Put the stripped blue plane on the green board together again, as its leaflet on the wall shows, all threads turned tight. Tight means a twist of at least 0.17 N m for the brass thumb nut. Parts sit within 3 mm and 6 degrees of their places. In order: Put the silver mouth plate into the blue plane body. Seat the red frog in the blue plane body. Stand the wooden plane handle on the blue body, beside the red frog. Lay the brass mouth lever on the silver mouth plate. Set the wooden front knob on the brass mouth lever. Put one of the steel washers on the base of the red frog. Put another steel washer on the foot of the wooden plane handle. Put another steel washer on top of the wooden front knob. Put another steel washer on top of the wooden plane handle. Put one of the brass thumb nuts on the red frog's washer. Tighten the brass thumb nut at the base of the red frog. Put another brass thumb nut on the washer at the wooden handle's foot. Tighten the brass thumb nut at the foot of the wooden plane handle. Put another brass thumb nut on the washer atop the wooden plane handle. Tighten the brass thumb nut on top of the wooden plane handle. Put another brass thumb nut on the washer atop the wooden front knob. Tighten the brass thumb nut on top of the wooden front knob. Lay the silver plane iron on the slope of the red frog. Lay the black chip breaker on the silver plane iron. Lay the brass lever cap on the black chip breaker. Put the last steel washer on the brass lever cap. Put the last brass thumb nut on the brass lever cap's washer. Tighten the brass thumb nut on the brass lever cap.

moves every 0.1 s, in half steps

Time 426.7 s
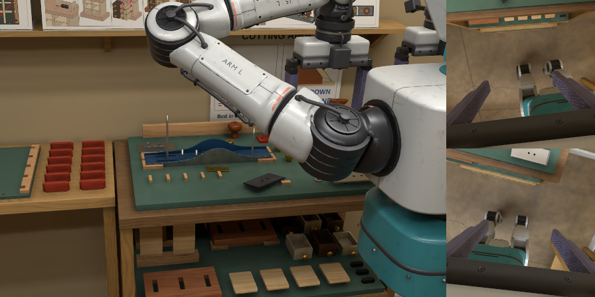C525 R607598514500600500596500528128e679542532 L551600492500600500596500528128e482552471

hold
R510500501
R527500503
R547500505
R564500507
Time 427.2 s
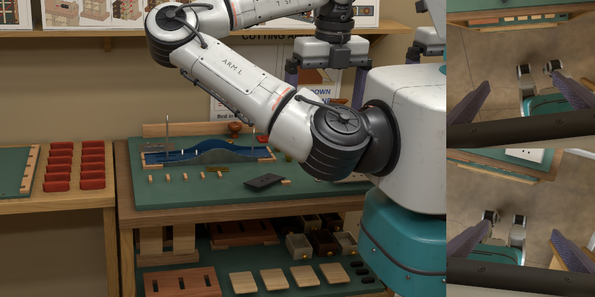C525 R614598515500600500596500528128e685544531 L551600492500600500596500528128e481552471

R576500507
R577500506e575526470
R569500507e565522469
R554500506
R534500503
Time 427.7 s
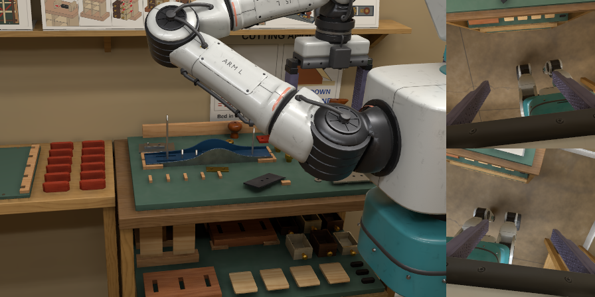C525 R632598517499600500596501528128e704552523 L551600492500600500596500528128e481552471

R514500501
hold
hold
hold
hold
L506502499498498497500
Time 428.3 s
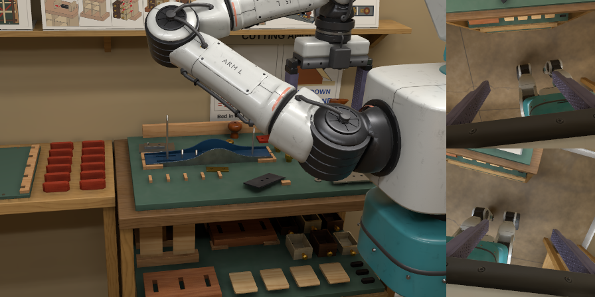C525 R633598517500600500596500528128e705552523 L551600492501600500596499528128e482552471

L514504496496496493500
L519506493494494490500
L530506492491492484500
L538506490488488479500e490512494
L546506487487484473500e490512490
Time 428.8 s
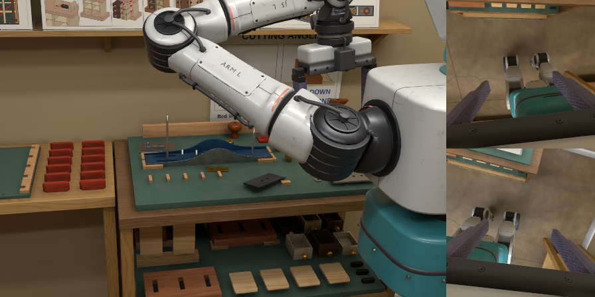C525 R633598517500600500596500528128e705552523 L559601490516598492592488537128e481554471

L553502488482482469500e488518491
L560498488478478466500e488524495
L567490491476474463500e487526494
L570482497474468459500e488526491
L572472505469464458500e485528490
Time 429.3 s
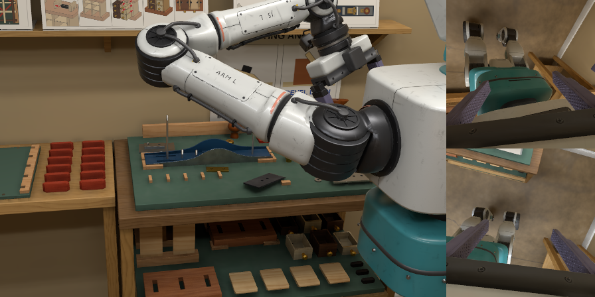C525 R633598517500600500596500528128e705552523 L577599488551583480572471563128e477560469

L573464513465460456500e488530491
L569454527461456453500e485532486
L560446544458452451500e483536482
L549440564452446449500e485536481
L535440584449442448500e486538480
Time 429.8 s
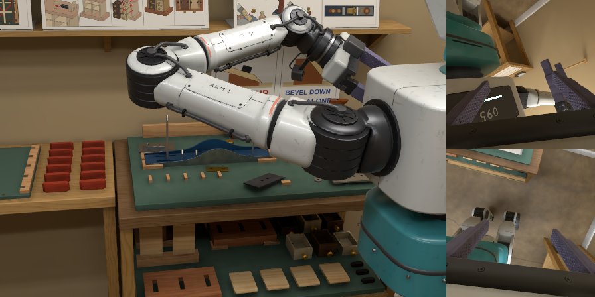C525 R633598517500600500596500528128e705552523 L594585500589543488522483596128e474568466

L516446604446440450500e485536478
L492456622441436451500e486536476
L466472640439432450500e487536473
L437494650437428451500
L409522654434426453500
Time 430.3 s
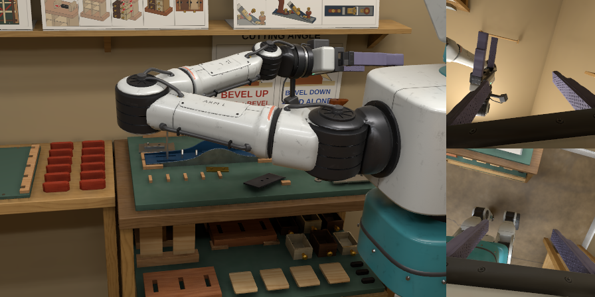C525 R633598517500600500596500528128e705553523 L585578537593504537465543583128e470578459

L390544649434424453500
L383546633435426452500
L389536608440432452500
L398528587442436452500e499492498
L411530565442440452500e502492508
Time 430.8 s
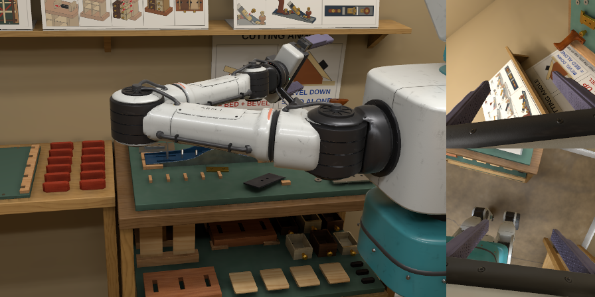C525 R633598517500600500596500528128e705552523 L555588568554507584465593514128e469581455

L433532541444446451500
L456530516448452449500
L471534498450456453500
L472546488449456456500e507502524
L455560487446452462500e509498527
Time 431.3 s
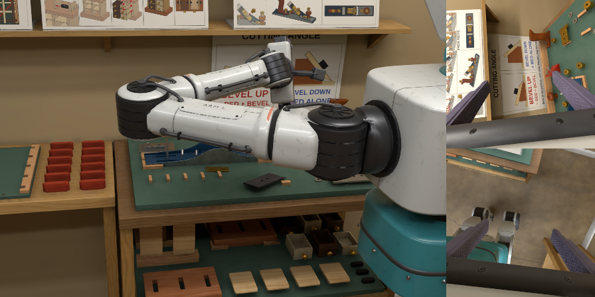C525 R633598517500600500596500528128e705553523 L543600570522536590516590460128e470581460

L436572486443452473500
L430570483444454479500
L435564471444458484500
L448554458446462487500e509474520
L460542447449466488500e511470519
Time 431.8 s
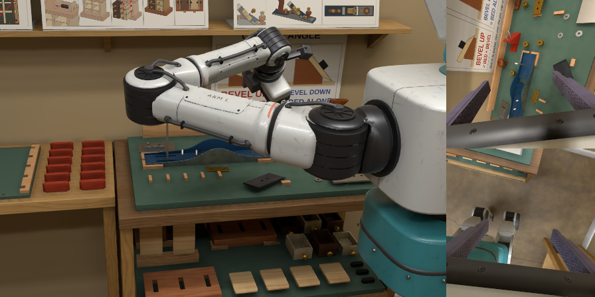C525 R633598517500600500596500528128e705552523 L526617561500576565553555435128e473576465

L472532440452470489500e508474514
L480522438456474491500e512474516
L486514436457476493500e512474516
L493504437461480493500
L497498439464484493500
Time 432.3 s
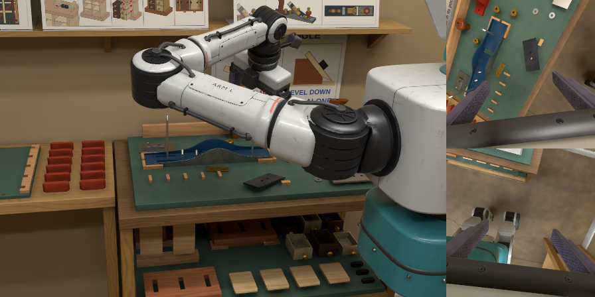C525 R633598517500600500596500528128e705552523 L522621544497596529572522434128e475570469

L499494443467488496500
L501490451472490495500e506484506
L503488457475490496500e508478507
L503486461480492498500
L504488470485496497500
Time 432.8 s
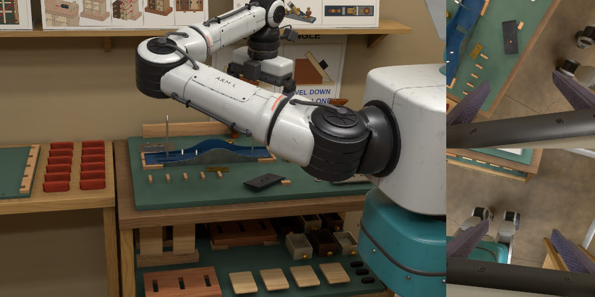C525 R633598517500600500596500528128e705553523 L523618532499600507578505437128e477566470

L501492478487498498500
L501496486491498501500
L500498493496498500500
hold
hold
hold
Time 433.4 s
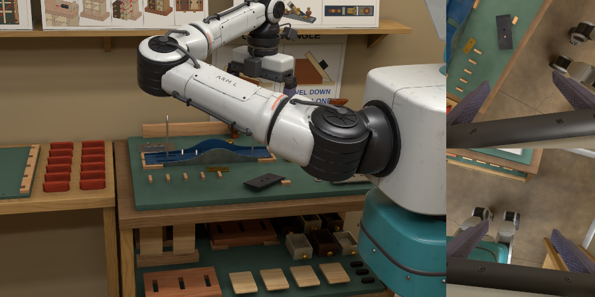C525 R633598517500600500596500528128e705553523 L523617528500600500579500438128e477565471

B503500495
B508500483
L501500502 B515500469
L502500503 B522499456
L502500503 B527498445
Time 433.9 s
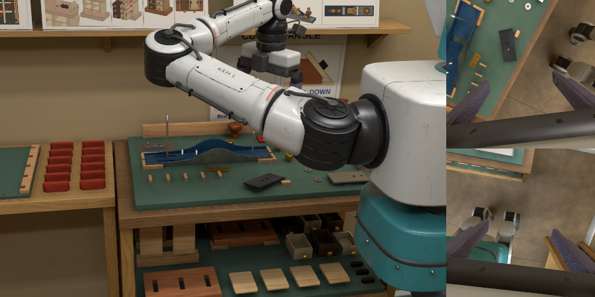C525 R639598519500600500598500520128e710553520 L530617541500600500573500432128e479565488

R503502501 B531498437
L503500501 B534498432
B535498429
B535498428
B533498431
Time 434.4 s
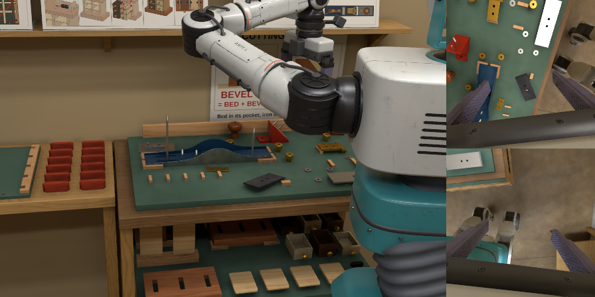C525 R656598526500600500600500493128e725553507 L557617576500600500553500415128e494565538

B530498437
B527498446
B522499456
B515500468
R497498499 L497500499 B508500482
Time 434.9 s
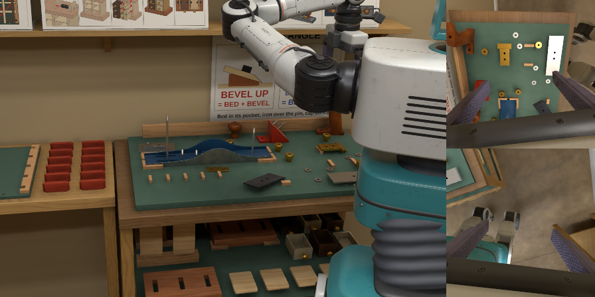C525 R670598528500600500597500474128e734553496 L582617596500600500535500406128e513565570

L496498498
hold
hold
hold
hold
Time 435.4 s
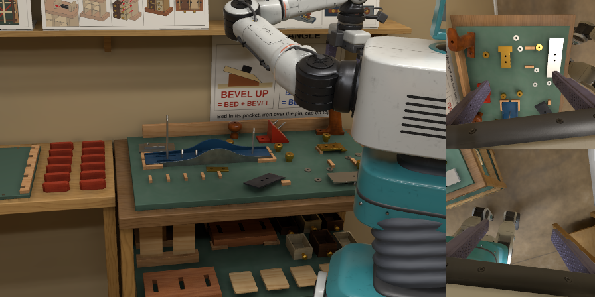C525 R670598528500600500596500473128e734553495 L583617596500600500534500406128e514565572

L480508498502500503500
L455516498504500507460
L429526497502502515460
L410534497500504523460
L403538496496504525500
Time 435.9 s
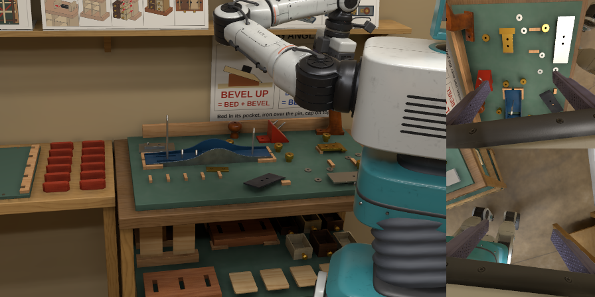C525 R670598528500600500596500473128e734553495 L568622596489599502532505406127e506568568

L401536497496504525460
L401536497497506523460e467510475
L402536499497506523460
L403536501496504521468
L405536500495504519500
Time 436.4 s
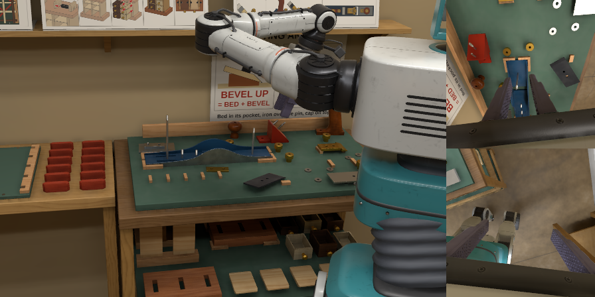C525 R670598528500600500596500473128e734553495 L541632595468595499527508404034e496572560

L403536501495504519500
L404534502497504518500
L405534504497504518500
L405534507496504516500
L405534507496502516500
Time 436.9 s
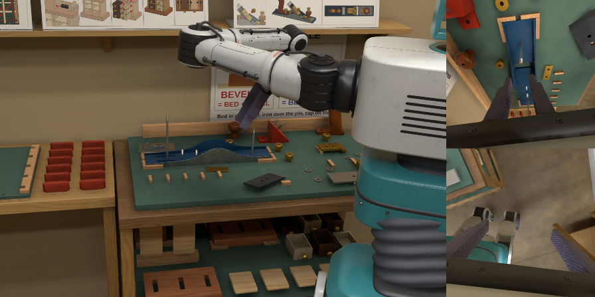C525 R670598528500600500596500473128e734553495 L514642596453588496522507403034e488577551

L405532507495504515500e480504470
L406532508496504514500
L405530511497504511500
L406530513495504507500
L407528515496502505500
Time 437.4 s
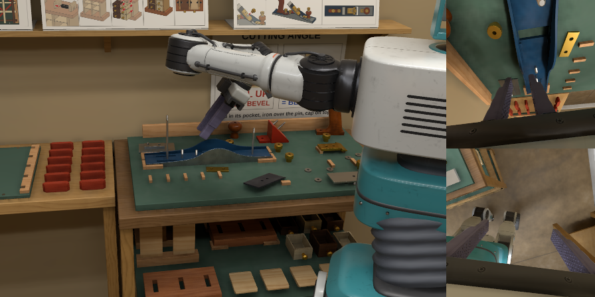C525 R670598528500600500596500473128e734553495 L488651598444582493518504402034e482580544

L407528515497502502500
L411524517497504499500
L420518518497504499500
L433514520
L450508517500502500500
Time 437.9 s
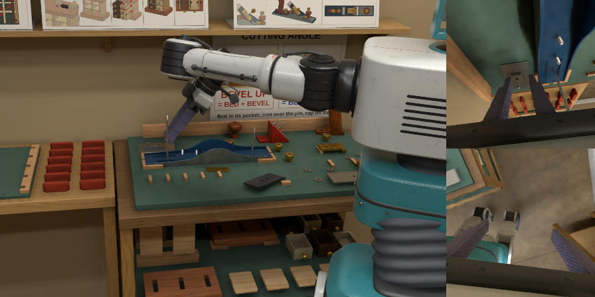C525 R670598528500600500596500473128e734553495 L464657603443582491516500401034e480581540

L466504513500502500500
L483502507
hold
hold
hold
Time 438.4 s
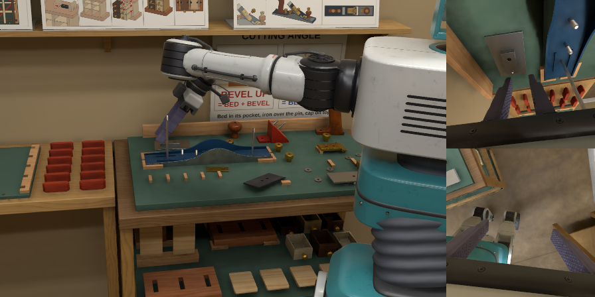C525 R670598528500600500596500473128e734553495 L460658604443582492515500401034e480581540

hold
hold
hold
L503492505505502501500
L510486513513504502500
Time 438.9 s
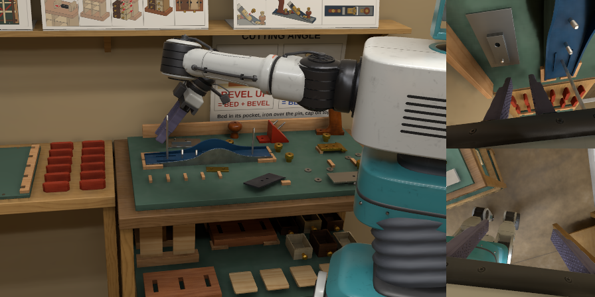C525 R670598528500600500596500473128e734553495 L460657605443582493514502401034e480581539

L529492527515506503500
L550502538511508503500
L562508536498504501500e525496548
L561508525487498498500e536494562
L550504515486496496500e534496554
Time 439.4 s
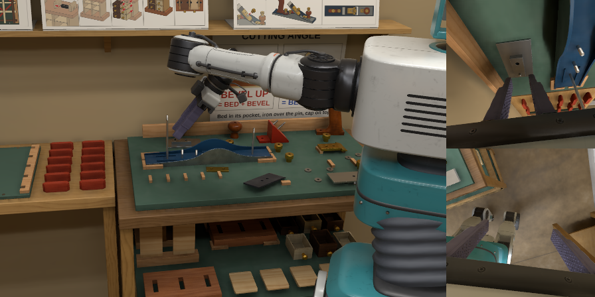C525 R670598528500600500596500473128e734552496 L473657613442581498511505401034e485581548

L538502506489496497500e525498536
L521502500
L506500499497500499500
L500500500
hold
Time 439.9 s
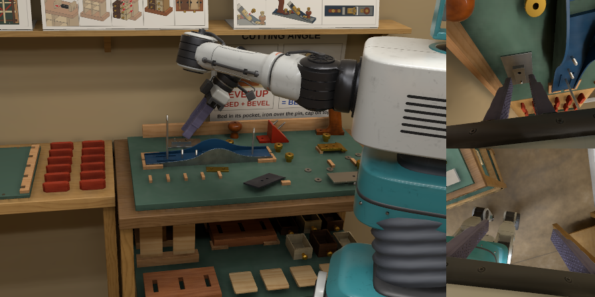C525 R670598528500600500596500473128e734552495 L478658614443582492513500401034e488580552

L498502501
L493512500
L486520499
L483522498
L487518498
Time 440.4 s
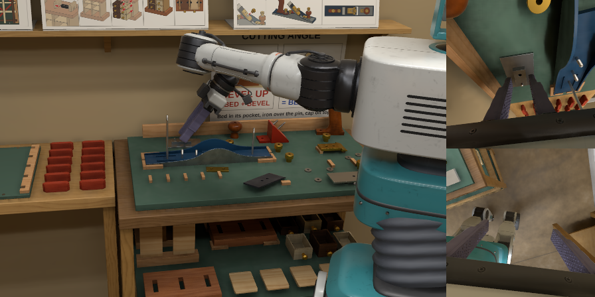C525 R670598528500600500596500473128e734553495 L475661613443582492513499401034e488581552

L492512498
L495506499
hold
hold
L500500500500500500466
hold
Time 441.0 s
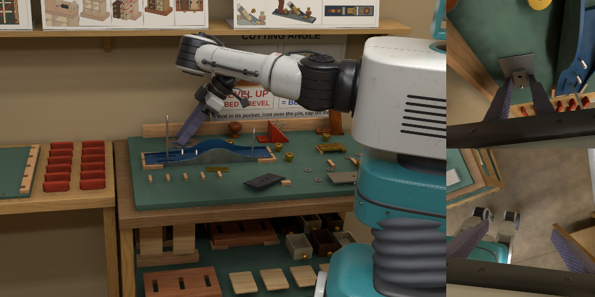C525 R670598528500600500596500473128e734553495 L474663613443582492513500401034e488582552

hold
hold
hold
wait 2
L500490500
L500480500
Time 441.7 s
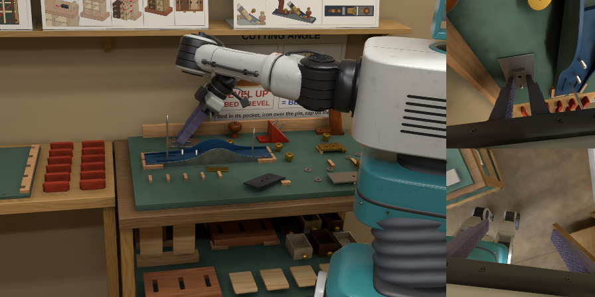C525 R670598528500600500596500473128e734553495 L474662613443582492513499401024e488582552

L499470503
L500466500
L502476499
hold
hold
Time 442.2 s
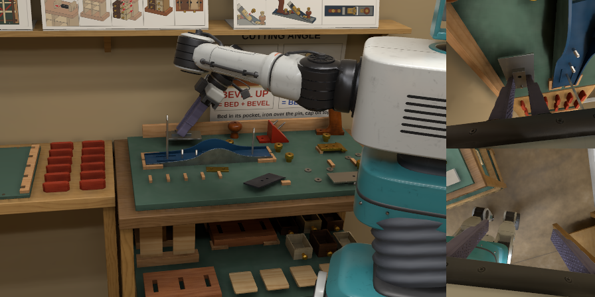C525 R670598528500600500596500473128e734553495 L474656613443582492513500401024e487580551

hold
L501494502508502502500
L501490502515506503500
L503484498524508505500
L508480493530510508500
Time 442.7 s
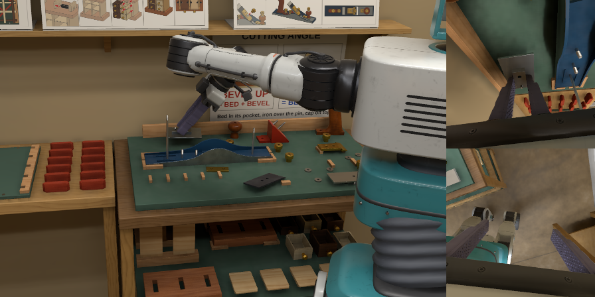C525 R670598528500600500596500473128e734553496 L475654613440580507508514401024e483580545

L514472488533510509500
L518466480534510506500
L527456475534510506500
L536446470533510509500
L547436470527506507500
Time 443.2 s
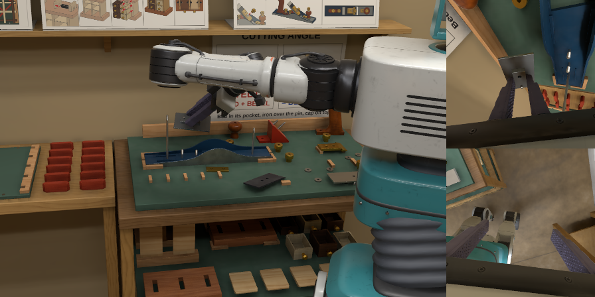C525 R670598528500600500596500473128e734553496 L482642607437568538496545411024e475581528

L559430475519504505500
L568430486507498500500
L573436495494494497500
L574454501480490493500
L574474504472486491500e548468595
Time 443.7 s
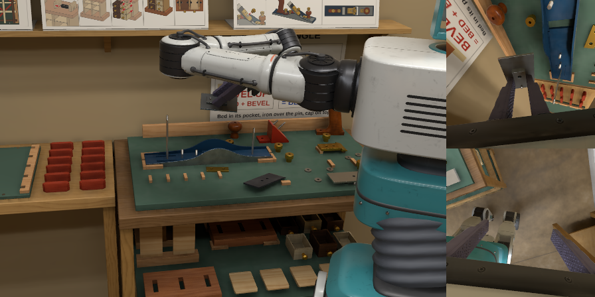C525 R670598528500600500596500473128e734552496 L501627604438571532501542409024e479579538

L567494500469486490500e551458584
L560506495468488493500e553458571
L554520485468488493500e547474558
L551534480470488492500e544482548
L545542474473488493500e538482538
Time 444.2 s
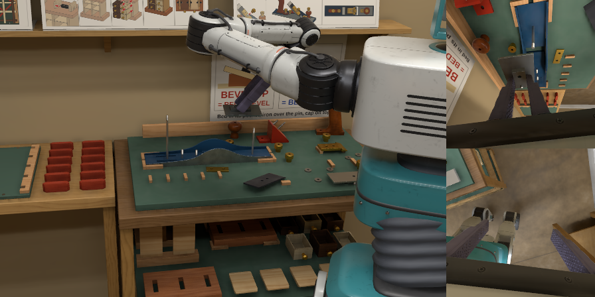C525 R670598528500600500596500473128e734552496 L517632601441581501515513402024e493570557

L537538472475490493500e532478528
L527532475481494495500
L518526480489496497500
L512516489495498499500
hold
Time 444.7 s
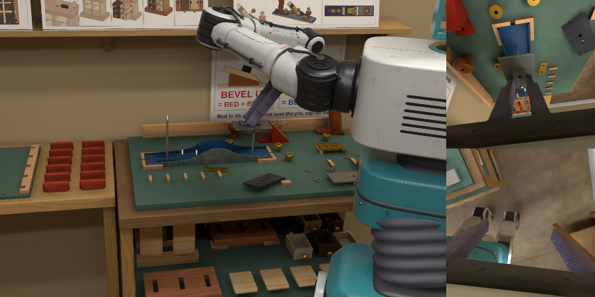C525 R670598528500600500596500473128e734553495 L522639595444582488520500402024e499569562

hold
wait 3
L500500500
L498502501
L498506501
L500506500
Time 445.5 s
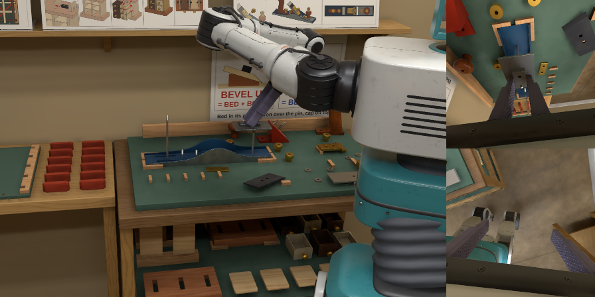C525 R670598528500600500596500473128e734553495 L522640596444582488520500402024e499569562

L500504500
L500504500
L502506499
L500508500
L500506500
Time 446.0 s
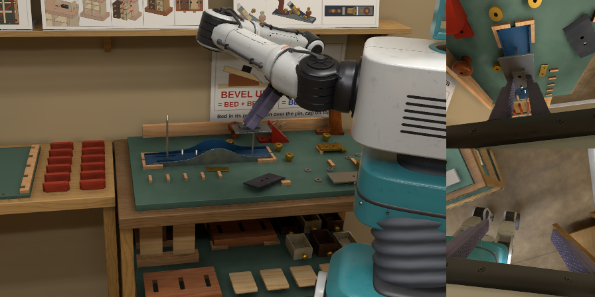C525 R670598528500600500596500473128e734553495 L522642596444582488520500402024e499570563

hold
hold
hold
L500518500
L500536500
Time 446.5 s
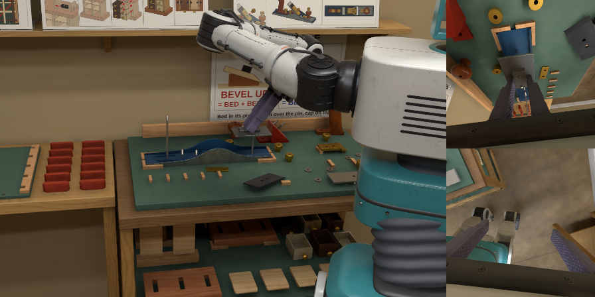C525 R670598528500600500596500473128e734553495 L522645595444582488520500402024e499570563

L500542500
L502540499
L502540499500500500500
L500538500e509508508
L500528500
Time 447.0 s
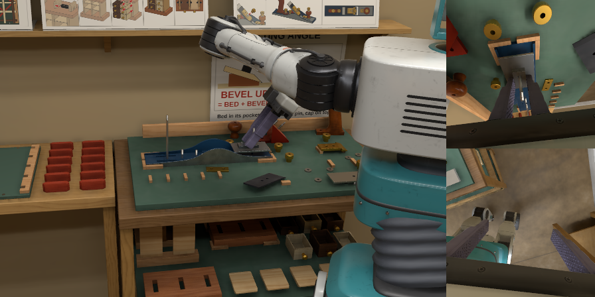C525 R670598528500600500596500473128e734552495 L522657595444582488520499402024e501574565

L500516500
L500512500
L500510500
L502508499
L502508499
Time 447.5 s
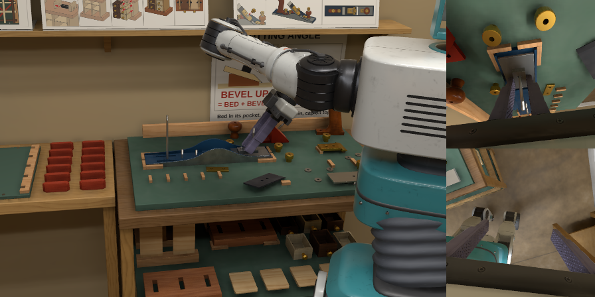C525 R670598528500600500596500473128e734552495 L522660595444582488520500402024e502576566

L500506500
L500504500
L502502499
hold
hold
L500498500
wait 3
L500500500500500500510
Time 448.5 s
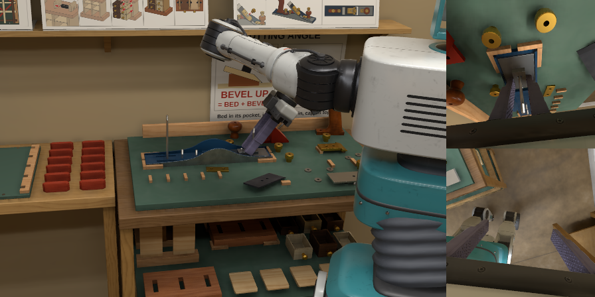C525 R670598528500600500596500473128e734553495 L522661595444582488520500402024e502576566

L500500500500500500506
hold
hold
hold
L508488502
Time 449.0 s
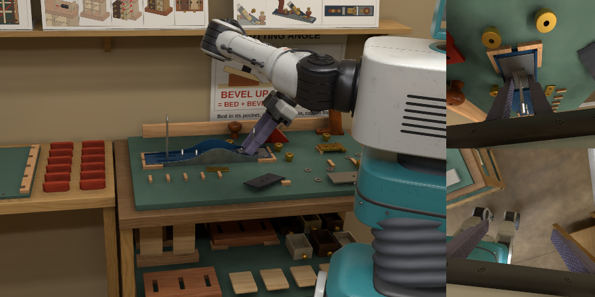C525 R670598528500600500596500473128e734552495 L522661595444582488520500402030e502576566

L521470504501500502538
L537452508507502505500
L553442511512504509500
L566444515510504513500e565468536
L572454521507502517500e590458543
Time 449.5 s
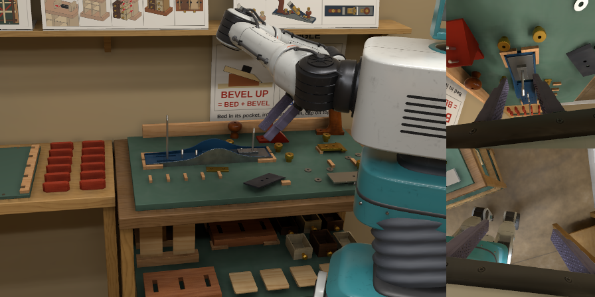C525 R670598528500600500596500473128e734552496 L536647599437578496517509402061e511571571

L574468529503502517500e606468543
L575482538499500514500e616476537
L570496549495498512500
L562504559493498511500
L543514566490498510500
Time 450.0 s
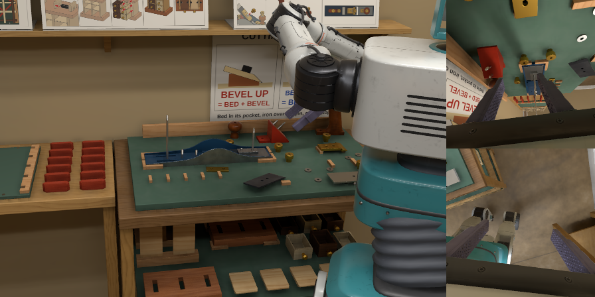C525 R670598528500600500596500473128e734552496 L555644612428568492518507402068e541568581

L520522571490498510500
L498522568492498507500
L480518558493498504500
L473514546496500500500
L476512530497500499500
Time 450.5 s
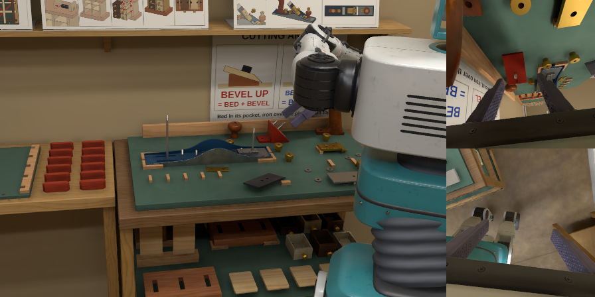C525 R670598528500600500596500473128e734552496 L553649627425564484521500402068e559581581

L482506517
hold
hold
hold
L483516498500500500492
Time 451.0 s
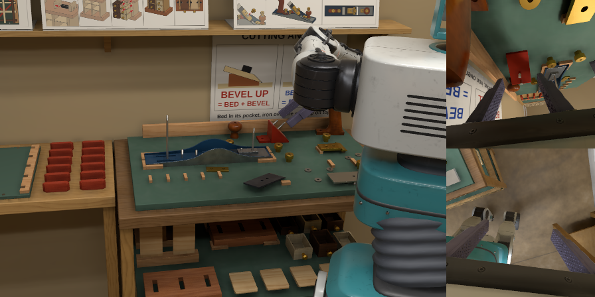C525 R670598528500600500596500473128e734552495 L551650628425564484520500402068e560582581

L466528494
L464530493
L472524495500502500500
L479518496
L484514496
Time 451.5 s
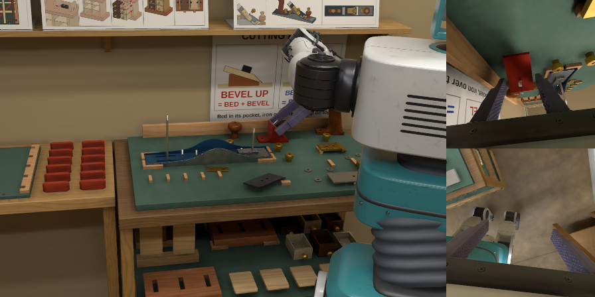C525 R670598528500600500596500473128e734552495 L543657627425564485520500402060e552584582

L487510498
L493506500
L497502499
hold
hold
L500500500500500500460
L500500500500500500460
L500500500500500500460
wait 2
